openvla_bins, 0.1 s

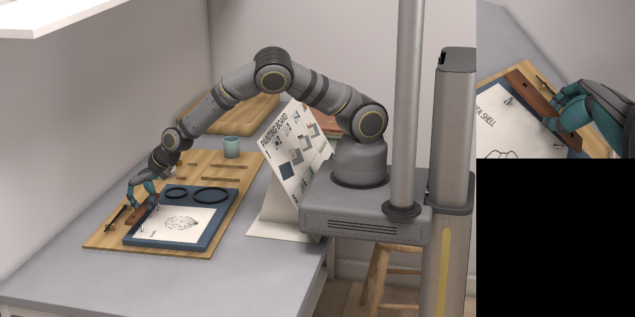R -250 124 1847, 4 92 39, -97 -6 24, 19, tips 13 24 104, 19 55 105, 5 55 105. Base. Camera 885, -4 -92 -38

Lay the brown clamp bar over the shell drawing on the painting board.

130 128 128 128 126 127 12 128 128 128 128 128 128 128 128 128 128 128 128
